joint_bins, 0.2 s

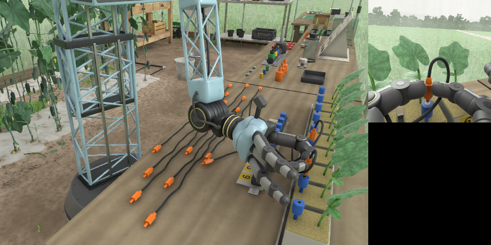R joints 7 83 -2 82 -9 -72 95, 992 -93 145, 100 2 -6, 2 -100 0, 5, tips 0 -17 158, 30 95 176, 0 12 161, -30 95 176. Torso joints 754. Base. Camera 1194 -622 495, -66 60 -45, 67 74 1

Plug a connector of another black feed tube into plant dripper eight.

128 131 128 125 128 128 128 0 128 128 128 128 128 128 128 128 128 128 128 128 129 128 128 128
